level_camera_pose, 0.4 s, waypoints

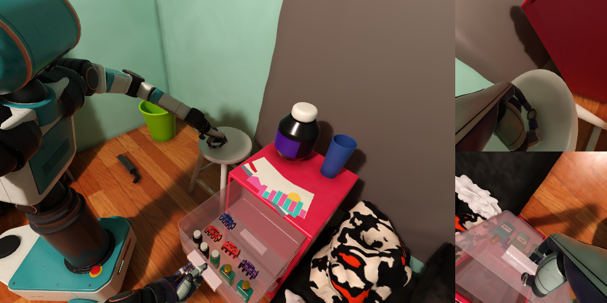R -34 659 229, 71 -1 70, 1 100 0, 9, tips 15 33 122, 20 59 122, 4 54 123, -13 57 120, -28 61 108. L -14 742 845, 1 100 1, -93 1 -36, 1, tips 18 -32 104, 18 -63 105, 7 -32 76, -8 -28 69, -17 -30 60. Camera 904, 3 67 74, 100 -5 0
R492665307571499570501600500009t500500500i500500500m500500500r500500500l500500500 L496686461501600501407501464001t500500500i500500500m500500500r500500500l500500500

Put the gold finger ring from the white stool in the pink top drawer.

R492665307571500570500600500000t501521492i500492498m501492496r500498499l501496499 L497679461501600501407501464000t500497499i501504498m500499498r499499497l501500501
